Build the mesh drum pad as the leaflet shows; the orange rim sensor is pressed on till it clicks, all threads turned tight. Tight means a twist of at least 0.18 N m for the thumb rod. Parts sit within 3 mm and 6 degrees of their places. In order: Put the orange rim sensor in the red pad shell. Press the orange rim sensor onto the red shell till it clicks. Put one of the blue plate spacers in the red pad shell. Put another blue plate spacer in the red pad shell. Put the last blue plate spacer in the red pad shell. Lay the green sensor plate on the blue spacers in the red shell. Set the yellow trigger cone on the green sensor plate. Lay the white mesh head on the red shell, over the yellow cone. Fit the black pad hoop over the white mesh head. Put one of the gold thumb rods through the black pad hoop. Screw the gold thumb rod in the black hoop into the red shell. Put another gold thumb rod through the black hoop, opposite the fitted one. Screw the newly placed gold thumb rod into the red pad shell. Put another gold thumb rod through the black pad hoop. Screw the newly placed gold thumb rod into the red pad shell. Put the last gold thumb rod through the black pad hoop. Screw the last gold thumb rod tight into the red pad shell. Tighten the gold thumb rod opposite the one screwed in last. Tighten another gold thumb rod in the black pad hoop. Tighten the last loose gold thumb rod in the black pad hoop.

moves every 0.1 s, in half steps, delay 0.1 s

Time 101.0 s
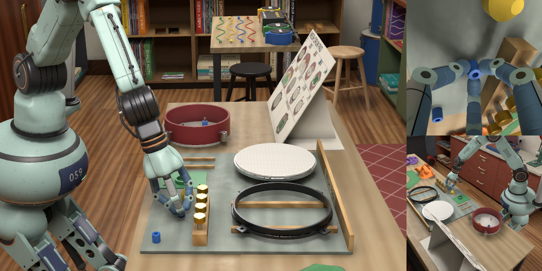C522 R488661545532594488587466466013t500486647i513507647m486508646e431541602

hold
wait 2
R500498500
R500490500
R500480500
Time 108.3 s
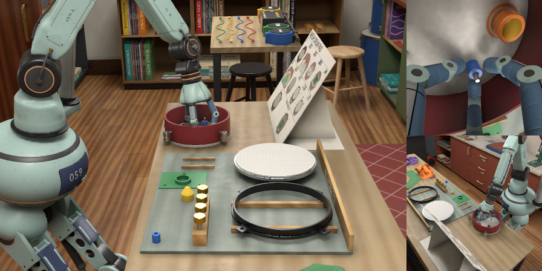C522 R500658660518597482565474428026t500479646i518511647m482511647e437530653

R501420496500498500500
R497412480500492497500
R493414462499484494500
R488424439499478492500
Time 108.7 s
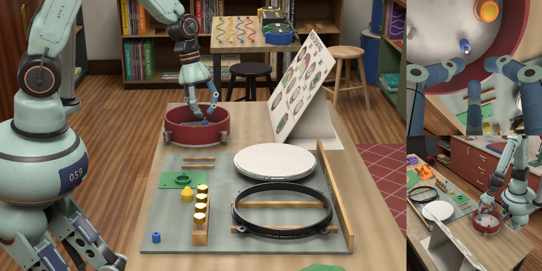C522 R499642658520596483567474430027t500479646i519511647m482511647e425524649

R485440419498476489500
R483454408495478486500
R481466404491478486500
R479472403487478488500
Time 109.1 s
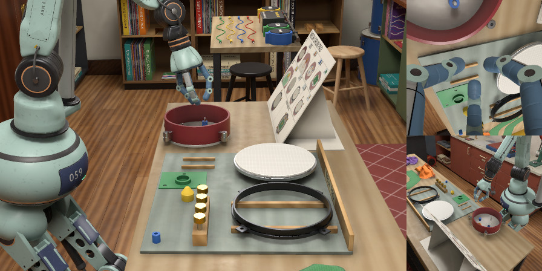C522 R496628642530594486575467442027t500479646i519511647m482511647e408518644

R481476401485480489500
R482482400483482493500
R481486397480484493500
R480490396478484496500
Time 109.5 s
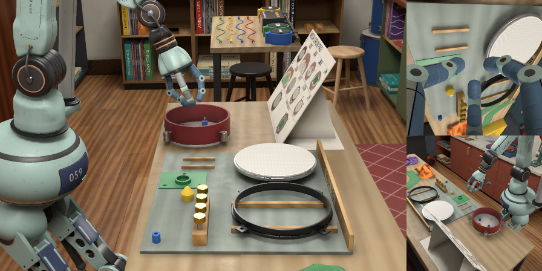C522 R493623621540590483580456458027t500479646i519511647m482511647e398516643

R480492399477484501500
R481496397478486503500
R480498399478486506500
R480500396477486511500
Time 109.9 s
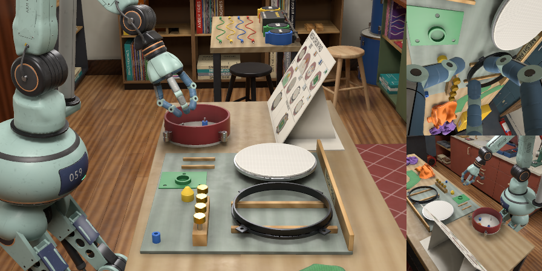C522 R489621599544586475583450475027t500479646i519511647m482511647e398516644

R481504397478488513500
R483506395480488517500
R481510397483488520500
R481514397485486524500
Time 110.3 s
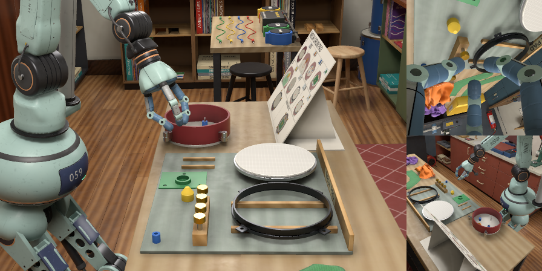C522 R485621577539585466589455491027t500479646i519511647m482511647e404517640

R483516398487486525500
R483520398490486527500
R483524401493486530500
R485530399495486531500
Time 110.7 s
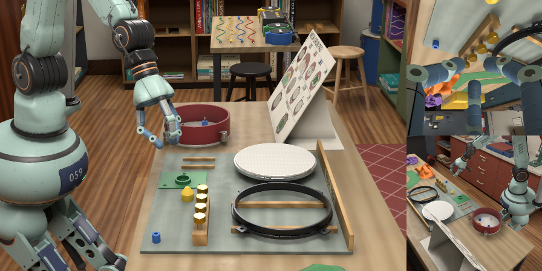C522 R481624554528588462596471504027t500479646i519511647m482511647e413521629

R485534405496486532500
R488540409501486533500
R488550412504484532500
R488564422505484531500
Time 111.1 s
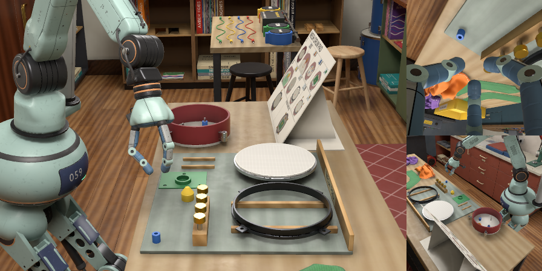C522 R477631533510592463599495515027t500479646i519511647m482511647e423530614

R489572435504484528500
R494568458503486522500
R498554479502492514500
R500528493499496504500
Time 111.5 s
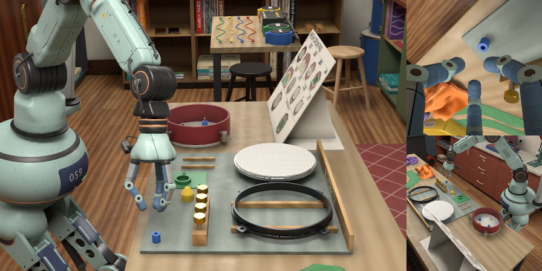C522 R475646519495594467595514527027t500479646i519511647m482511647e432544599

R498508499499498502500
hold
hold
R506526502
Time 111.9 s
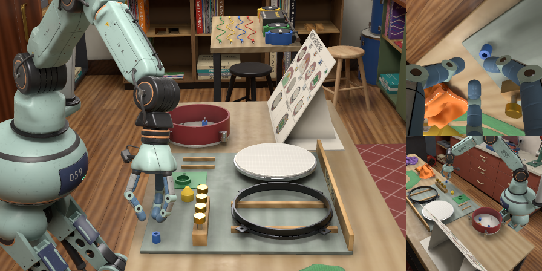C522 R474649518493594467594517529027t500479646i519511647m482511647e434546598

R508550503
R506554502
R503542502
R499524502
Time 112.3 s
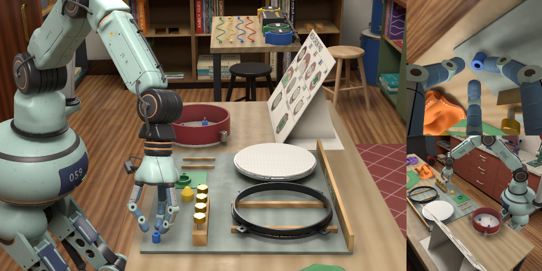C522 R476657519493594467594517529027t500479646i519511647m482511647e436550595

hold
hold
hold
Rt500505500i495497500m504497500
hold
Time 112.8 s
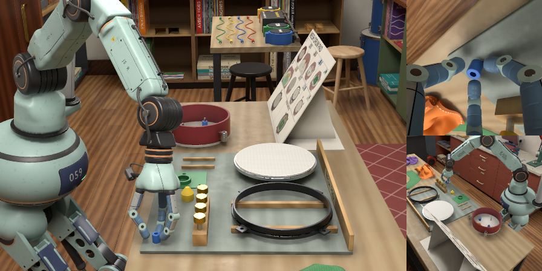C522 R476660519493594467594517529027t500479646i519511647m482511647e437551595

Rm504497500
Rt500505500i495497500m505497500
Rt500505500i495497500m505498500
Rt500503500i497499500m501500500
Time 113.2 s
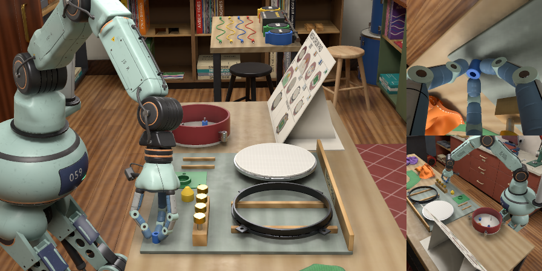C522 R476660519493594467594517529017t500484647i514508647m486508647e437551595

Rt500503498i495497497m505497497
R500502500t500506496i491495494m509495494
Rt500507496i490494494m511493494
Rm510494495
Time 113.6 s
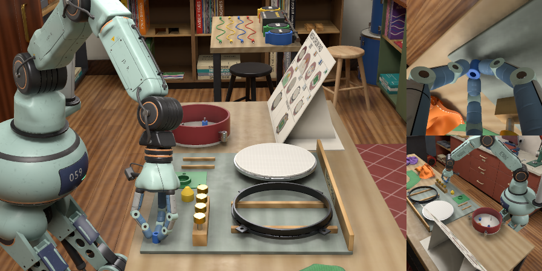C522 R476660519493594467594517529014t500485646i512507647m487507647e437551595

hold
hold
R500498500
R500490500
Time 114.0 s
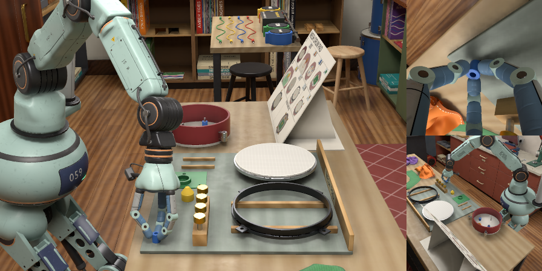C522 R476660519493594467594517529013t500485646i512507646m487507646e437551595

R500480500
R500466500
R500454500
R500448500
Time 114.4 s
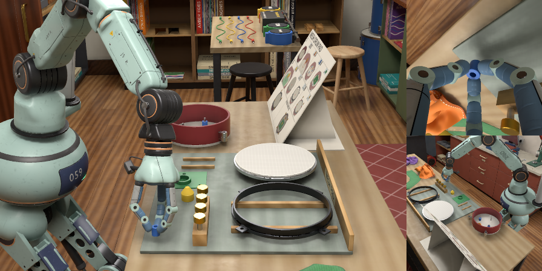C522 R476655519493594467594517529013t500485646i512507646m487507646e436549596

R501450498
R500470500
hold
hold
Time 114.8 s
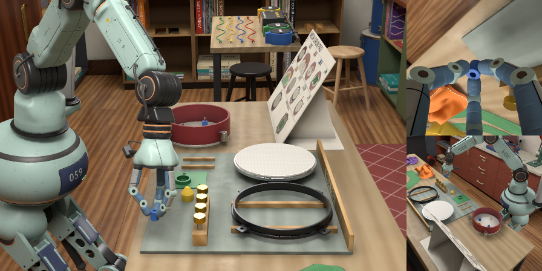C522 R476646519493594467594517529013t500485646i512507646m487507646e433545599

hold
hold
R501496508499508494500
R502490521500516490500
R504486542501524486500
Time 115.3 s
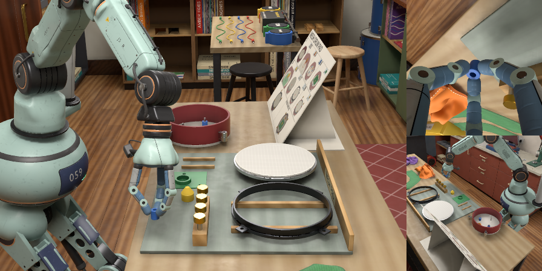C522 R476646520494594467596514525013t500485646i512507646m487507646e433545599

R504484562500528480500
R504486575501530476500
R504486582501530476500
R505488591502528477500
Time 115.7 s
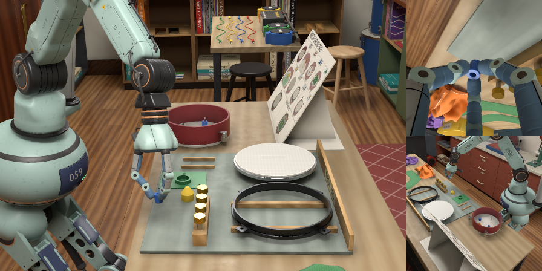C522 R477643534502594467600499505013t500485646i512507646m487507646e430537607

R505490595503528475500
R506492596506528475500
R505492598508528476500
R505492601509526477500
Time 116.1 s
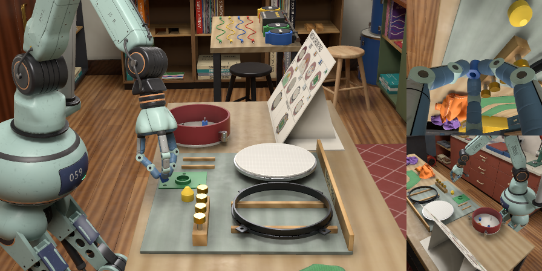C522 R478641554513594468597481483013t500485646i512507646m487507646e424528619

R505494601511526478500
R506494604513528479500
R507494605516528482500
R507496605517528483500
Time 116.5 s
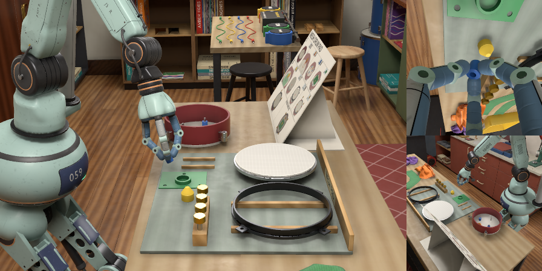C522 R479640577522593471587468462013t500485646i512507646m487507646e416522631

R509498606521528485500i491496495m509494495
R509496606523528489500
R509496606523528492500
R509498606524528498500
